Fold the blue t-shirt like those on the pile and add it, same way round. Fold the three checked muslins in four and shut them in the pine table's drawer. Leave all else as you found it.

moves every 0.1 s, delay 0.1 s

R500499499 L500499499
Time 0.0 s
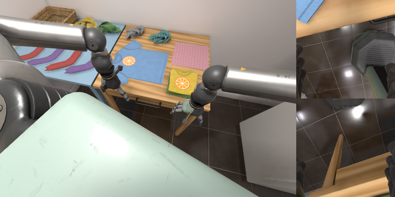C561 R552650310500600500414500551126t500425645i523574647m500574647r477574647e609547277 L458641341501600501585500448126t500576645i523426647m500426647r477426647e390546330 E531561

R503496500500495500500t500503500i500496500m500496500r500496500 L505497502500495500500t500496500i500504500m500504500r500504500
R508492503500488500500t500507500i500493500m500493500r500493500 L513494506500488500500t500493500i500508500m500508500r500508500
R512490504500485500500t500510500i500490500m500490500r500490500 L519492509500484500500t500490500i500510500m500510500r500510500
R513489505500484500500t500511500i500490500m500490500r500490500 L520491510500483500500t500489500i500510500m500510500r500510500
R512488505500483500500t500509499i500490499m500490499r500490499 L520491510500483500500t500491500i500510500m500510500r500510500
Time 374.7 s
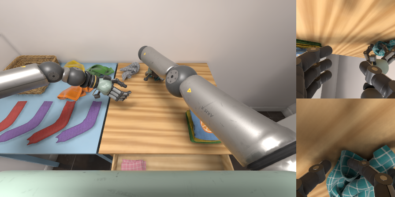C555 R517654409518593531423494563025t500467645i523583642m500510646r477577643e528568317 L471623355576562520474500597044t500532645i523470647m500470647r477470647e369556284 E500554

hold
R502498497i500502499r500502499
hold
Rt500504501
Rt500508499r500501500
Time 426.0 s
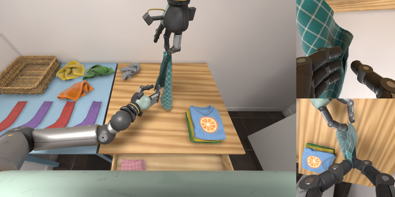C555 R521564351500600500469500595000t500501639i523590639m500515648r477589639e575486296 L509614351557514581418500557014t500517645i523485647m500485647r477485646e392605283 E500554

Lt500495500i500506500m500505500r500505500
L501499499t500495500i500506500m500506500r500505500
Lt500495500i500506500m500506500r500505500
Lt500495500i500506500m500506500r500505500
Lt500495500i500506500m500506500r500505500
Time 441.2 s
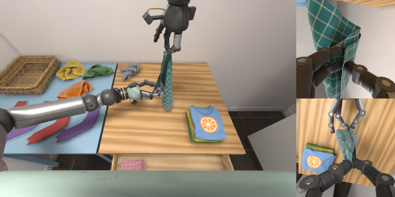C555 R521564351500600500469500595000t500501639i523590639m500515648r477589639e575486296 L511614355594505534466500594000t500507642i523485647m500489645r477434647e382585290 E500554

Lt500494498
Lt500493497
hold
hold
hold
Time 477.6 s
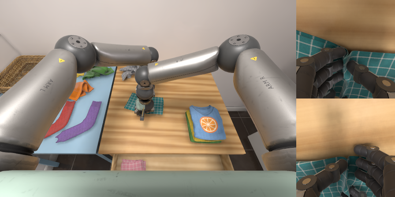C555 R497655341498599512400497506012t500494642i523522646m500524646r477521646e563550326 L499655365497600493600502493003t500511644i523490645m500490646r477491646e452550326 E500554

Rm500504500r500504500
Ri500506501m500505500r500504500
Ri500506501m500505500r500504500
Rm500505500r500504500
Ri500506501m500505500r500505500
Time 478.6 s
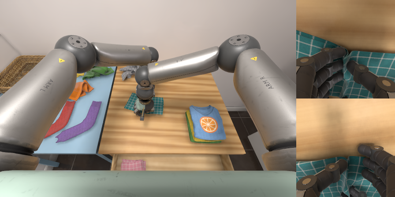C555 R497655341498599512400497506024t500494642i523529647m500536646r477534647e563550326 L499655365497600493600502493003t500511644i523490645m500490646r477491646e452550326 E500554

hold
Ri500506501
Lt500499501m500502500
Ri500506501 Lt500491496m500506498
hold
Ri500506501 Lt500491496
hold
Ri500506501 Lt500492496
hold
Ri500506501 Lm500506498
hold
Lm500506498
Ri500506500
hold
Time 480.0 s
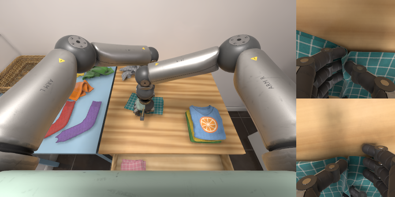C555 R497655341498599512400497506024t500494642i523534647m500536646r477536646e563550326 L499655365497600493600502493000t500507643i523490645m500490647r477491646e452550326 E500554

Ri500506500
Ri500506500
Ri500506500 L499500499498500500500
R500499499i500506500 L499500500496500499500
R500498499i500506500 L500500500494500499500
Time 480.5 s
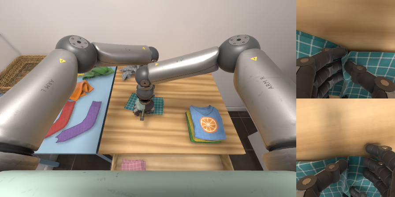C555 R497655341498599512400497506024t500494642i523540647m500536646r477536646e563550326 L499655365497600491600502493000t500507643i523490645m500490647r477491646e452550325 E500554

Ri500506500 L500499500494500499500
R500498499i500506500 L500499499496500499500
Ri500506500 L500500498498500499500
Ri500506500 L499500498m500506498
Ri500506499
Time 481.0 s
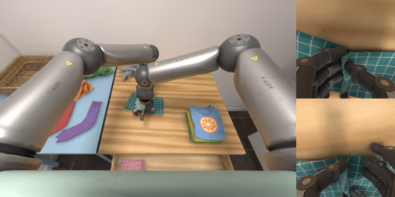C555 R497655341498599513400497506024t500494642i523549647m500536646r477536646e563550325 L499655366499599484600500493000t500507643i523490646m500489647r477491646e456552325 E500554

Ri500506499
hold
Ri500504500
Ri500506499
Ri500506499
Ri500506499
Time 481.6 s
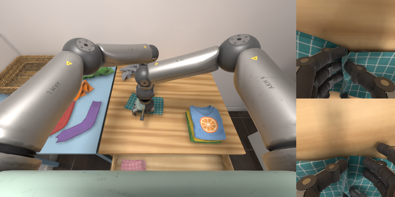C555 R497655341498599513400497506024t500494642i523557646m500536646r477536646e563550325 L499655366499599484600500493000t500507643i523490646m500489647r477491646e456552325 E500554

Ri500506499
Ri500506499
Ri500506499
Ri500505499
Ri500504499
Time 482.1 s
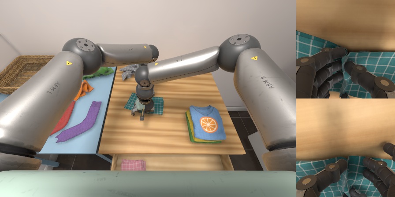C555 R497655341498599513400497506024t500494642i523566645m500536646r477536646e563550325 L499655366499599484600500493000t500507643i523490646m500489647r477491646e456552325 E500554

Ri500504499
hold
hold
Ri500502500
hold
Ri500502500
Ri500502500
Ri500502500
Ri500502499
Ri500503499
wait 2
R500500501499500502500i500502500e503497500
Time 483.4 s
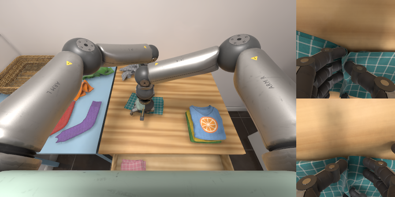C555 R497655341498599513400497506024t500494642i523577643m500536646r477536646e563550325 L499655366499599484600500493000t500507643i523490646m500489647r477491646e456552325 E500554

R500500503498500504500e508496500
R500499502498500503500i500502500
R500499500i500502499
Ri500503499
hold
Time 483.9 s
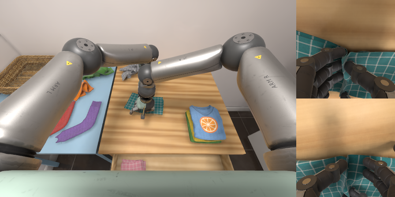C555 R497655342494599510400494506024t500494642i523581642m500536646r477536646e565549325 L499655366499599484600500493000t500507643i523490646m500489647r477491646e456552325 E500554

hold
Ri500502499
hold
R500500499i500502499
R500501500
R500502500
hold
R500501499i500501500
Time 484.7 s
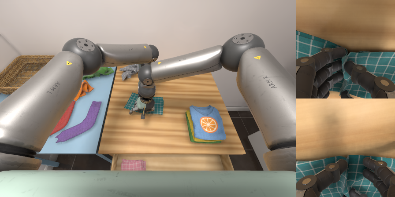C555 R497655342494599510400494506024t500494642i523584641m500536646r477536646e565549325 L499655366499599484600500493000t500507643i523490645m500489647r477491646e456552325 E500554

R500502499
Ri500501500
R500501499i500502499
hold
R499501499i500502499
hold
R500501499
Ri500501499
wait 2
Ri500500501m500498501r500498501
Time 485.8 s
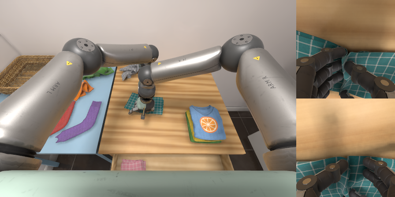C555 R497656342494599510400493506022t500495642i523589639m500535647r477535647e565550326 L499655366499599484600500493000t500507643i523490645m500489647r477491646e456552325 E500554

Rm500496500
Ri500500501m500495500
Ri500503499m500495500r500498501
Ri500504498m500495500r500498501
Ri500503498r500498501
Ri500502499m500495500r500498501
Ri500502499r500497501
Ri500502499m500495500
Ri500502499r500496500
R501502499m500495499r500495499
Ri500502498
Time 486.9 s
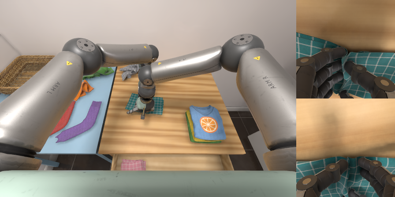C555 R497656342494599510400493506015t500495642i523595636m500528647r477531649e565550326 L499655366499599484600500493000t500507643i523490645m500489647r477491646e456552325 E500554

Ri500502498m500496499r500496500
Ri500502498m500496500r500497500
Ri500502498r500497500
Ri500502498m500497500
Ri500502498m500496499r500497500
Ri500502498r500497500
Ri500502498r500497500
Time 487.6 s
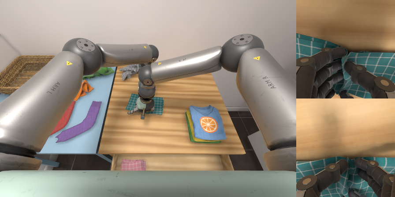C555 R497656342494599510400493506009t500495642i523590639m500522646r477527648e565550326 L499655366499599484600500493000t500507643i523490645m500489647r477491646e456552325 E500554

Ri500502498m500497500r500497500
Ri500502498m500497500r500497500
Ri500502498m500497500r500497500
Ri500502498m500496499r500497500
Ri500502498r500497500
Ri500502498r500497500
Ri500502499m500497500r500497500
Rm500497500r500496500
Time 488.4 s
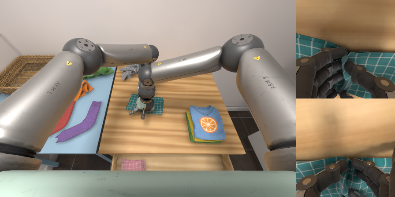C555 R497656342494599511400493506004t500495642i523583644m500516645r477524648e565550326 L499655366499599484600500493000t500507643i523490645m500489647r477491646e456552325 E500554

Ri500502499m500497500
Ri500502499m500496499
Ri500502499m500496499r500496500
Rm500496499
Ri500502499m500498501r500497499
Ri500502499m500495498r500496500
Ri500502499
Ri500502499m500494498
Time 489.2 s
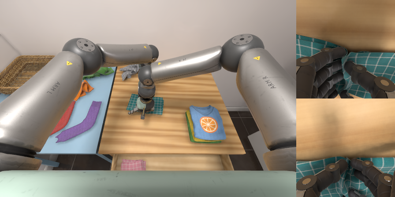C555 R497656342494599511400493506002t500494642i523587641m500515646r477520648e565550326 L499655366499599484600500493000t500507643i523490645m500489647r477491646e456552325 E500554

Ri500502499r500496500
Rm500495498r500496499
Ri500502499m500495498r500495499
hold
Rr500496500
Ri500502499m500495498
Rr500496499
Ri500502499r500495499
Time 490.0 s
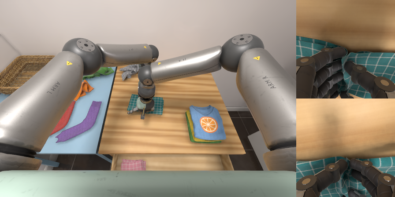C555 R497656342494599511400493506001t500494642i523591639m500513645r477515648e565550326 L499655366499599484600500493000t500507643i523490645m500489647r477491646e456552325 E500554

Rm500495498
hold
Ri500502499r500496499
Ri500502498
hold
Ri500502498
